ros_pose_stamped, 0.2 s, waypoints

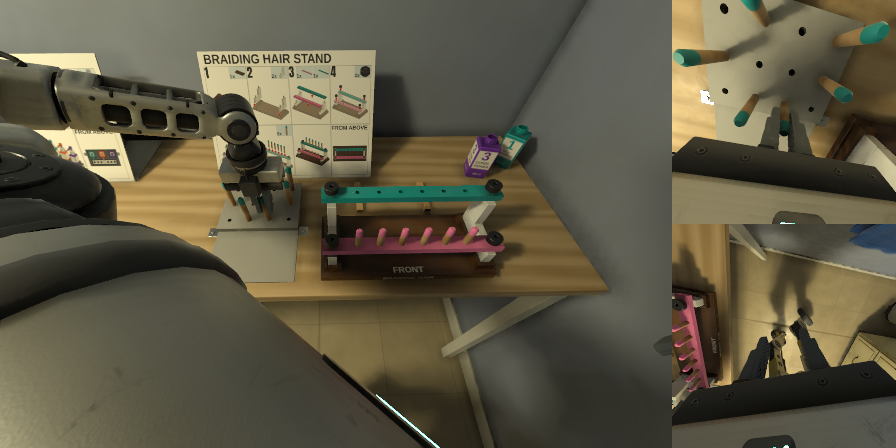R 326 -203 232, 0 0 -100, -47 -88 0, 42. L 305 399 64, 0 0 -100, 62 -79 0, 12. Base. Head 37 53. Camera 100 45 493, 49 37 -79, 60 -80 0
right_pose: {position: {x: 0.3260, y: -0.2026, z: 0.2316}, orientation: {x: 0.970, y: -0.243, z: 0.000, w: 0.001}}
right_gripper: {position: 0.0420}
left_pose: {position: {x: 0.3046, y: 0.3992, z: 0.0640}, orientation: {x: -0.945, y: -0.327, z: 0.002, w: 0.000}}
left_gripper: {position: 0.0117}
base: {forward: 0.0000, left: 0.0000, turn_left: 0.000}
head: {pan: 0.645, tilt: 0.918}

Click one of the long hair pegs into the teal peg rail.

right_pose: {position: {x: 0.3259, y: -0.2026, z: 0.2316}, orientation: {x: 0.970, y: -0.243, z: 0.000, w: 0.001}}
left_pose: {position: {x: 0.3068, y: 0.3970, z: 0.1036}, orientation: {x: -0.945, y: -0.327, z: 0.001, w: 0.000}}
left_gripper: {position: 0.0000}
base: {forward: 0.0000, left: 0.0001, turn_left: 0.000}
